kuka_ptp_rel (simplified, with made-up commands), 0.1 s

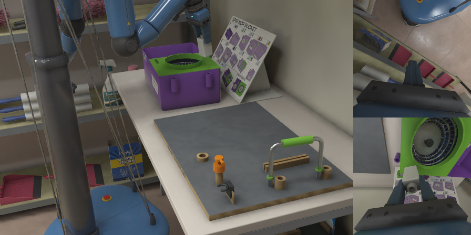R joints 2 -5 132 1 -110 3, 425 -226 1067, 29 1 -96, 8 100 3, 39. L joints 92 -8 60 0 -52 0, 73 431 671, 0 0 -100, -100 -3 0, 0. Torso joints 820. Base. Camera -602 -1446 1487, 53 74 -43, 80 -60 -6

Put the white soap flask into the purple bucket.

R: PTP_REL {A1 -3.74, A2 0.91, A3 -0.87, A4 -0.03, A5 0.48, A6 0.08}
R: GRIP(35.8)
